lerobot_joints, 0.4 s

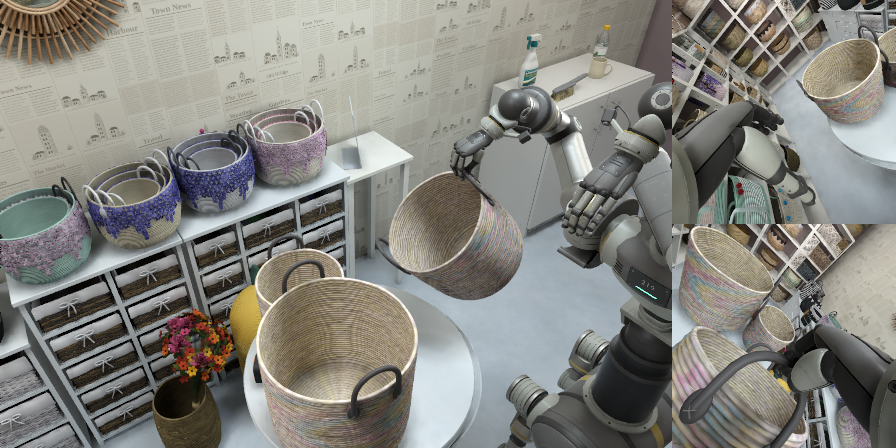R joints 98 133 -35 129 112 -78 23, 320 -445 1234, 11 -3 -99, 96 -26 11, 0, tips 12 44 100, 17 45 105, 4 43 103, -10 39 101, -23 43 91. L joints 164 11 -76 87 107 -108 81, 428 -63 1395, 0 0 -100, -100 0 0, 81, tips 13 10 103, 18 -89 104, 3 -89 105, -11 -90 102, -24 -88 86. Torso joints 196. Camera 1154 306 1935, -41 -67 -61, -84 54 -3
{"right_j1.pos": 97.5, "right_j2.pos": 132.9, "right_j3.pos": -34.9, "right_j4.pos": 129.1, "right_j5.pos": 111.5, "right_j6.pos": -78.3, "right_j7.pos": 22.8, "right_grip.pos": 0, "right_thumb_x.pos": 12.0, "right_thumb_y.pos": 44.3, "right_thumb_z.pos": 99.8, "right_index_x.pos": 17.4, "right_index_y.pos": 45.1, "right_index_z.pos": 104.7, "right_middle_x.pos": 3.6, "right_middle_y.pos": 43.3, "right_middle_z.pos": 103.0, "right_ring_x.pos": -9.9, "right_ring_y.pos": 38.7, "right_ring_z.pos": 100.7, "right_little_x.pos": -23.1, "right_little_y.pos": 43.0, "right_little_z.pos": 91.2, "left_j1.pos": 163.8, "left_j2.pos": 11.4, "left_j3.pos": -75.7, "left_j4.pos": 87.3, "left_j5.pos": 107.4, "left_j6.pos": -107.9, "left_j7.pos": 81.0, "left_grip.pos": 100, "left_thumb_x.pos": 12.6, "left_thumb_y.pos": 10.3, "left_thumb_z.pos": 103.3, "left_index_x.pos": 17.7, "left_index_y.pos": -89.0, "left_index_z.pos": 104.3, "left_middle_x.pos": 3.3, "left_middle_y.pos": -89.5, "left_middle_z.pos": 105.3, "left_ring_x.pos": -10.5, "left_ring_y.pos": -90.1, "left_ring_z.pos": 102.1, "left_little_x.pos": -23.6, "left_little_y.pos": -87.9, "left_little_z.pos": 85.7, "t1.pos": 195.6}

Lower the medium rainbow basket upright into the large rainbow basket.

{"right_j1.pos": 91.2, "right_j2.pos": 131.8, "right_j3.pos": -28.7, "right_j4.pos": 132.7, "right_j5.pos": 102.2, "right_j6.pos": -82.9, "right_j7.pos": 44.8, "right_grip.pos": 0, "right_thumb_x.pos": 16.8, "right_thumb_y.pos": 64.9, "right_thumb_z.pos": 86.1, "right_index_x.pos": 15.7, "right_index_y.pos": 25.3, "right_index_z.pos": 94.3, "right_middle_x.pos": 4.1, "right_middle_y.pos": 37.8, "right_middle_z.pos": 100.1, "right_ring_x.pos": -9.9, "right_ring_y.pos": 37.7, "right_ring_z.pos": 99.7, "right_little_x.pos": -22.2, "right_little_y.pos": 43.3, "right_little_z.pos": 91.2, "left_j1.pos": 163.9, "left_j2.pos": 11.4, "left_j3.pos": -75.7, "left_j4.pos": 87.3, "left_j5.pos": 107.4, "left_j6.pos": -107.9, "left_j7.pos": 81.0, "left_grip.pos": 100, "left_thumb_x.pos": 12.6, "left_thumb_y.pos": 10.3, "left_thumb_z.pos": 103.3, "left_index_x.pos": 17.7, "left_index_y.pos": -89.0, "left_index_z.pos": 104.3, "left_middle_x.pos": 3.3, "left_middle_y.pos": -89.5, "left_middle_z.pos": 105.3, "left_ring_x.pos": -10.5, "left_ring_y.pos": -90.1, "left_ring_z.pos": 102.1, "left_little_x.pos": -23.6, "left_little_y.pos": -87.9, "left_little_z.pos": 85.7, "t1.pos": 195.1}
